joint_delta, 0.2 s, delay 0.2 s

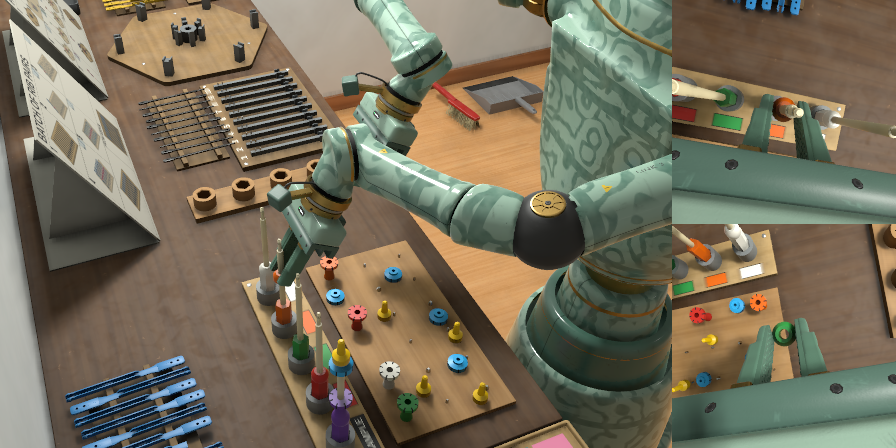R joints 94 50 -98 135 -162 99 58, 453 -178 932, 50 1 -86, 1 -100 0, 23. L joints 87 -1 -89 65 77 -90 -82, 627 -43 900, 50 0 -87, 1 -100 0, 22. Torso joints 292. Base. Camera 864 734 1706, -29 -69 -66, -92 38 0

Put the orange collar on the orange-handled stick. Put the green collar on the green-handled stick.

R500500500500500500500492 L455489479462442561482490 B500500500
